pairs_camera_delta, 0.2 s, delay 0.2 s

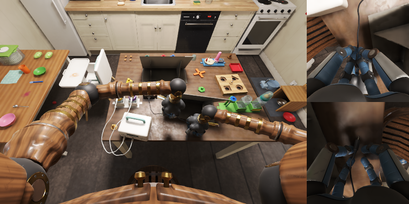R 276 199 953, -9 50 86, -82 45 -35, 32, tips 0 -26 179, 26 0 179, 0 26 178, -26 0 179. L 113 82 857, 0 54 84, -35 -79 50, 0, tips 0 10 181, 11 1 180, 4 -9 183, -7 -1 182. Base. Head 0 57. Camera 938, 0 -54 -84

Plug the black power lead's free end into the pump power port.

R: position x=-2 y=-8 z=-1 rotation rx=+2.1 ry=-3.0 rz=+12.1 grip=-1 thumb thumb_x=+0 thumb_y=+0 thumb_z=+0 index index_x=+0 index_y=+0 index_z=+0 middle middle_x=+0 middle_y=+0 middle_z=+0 ring ring_x=+0 ring_y=+0 ring_z=+0 | L: position x=-5 y=+3 z=+7 thumb thumb_x=+0 thumb_y=-31 thumb_z=-21 index index_x=-39 index_y=-1 index_z=-29 middle middle_x=-4 middle_y=+44 middle_z=-33 ring ring_x=+43 ring_y=+1 ring_z=-32 | base forward=+0 left=+0 turn_left=+0.0 | head pan=-0.2 tilt=+0.0
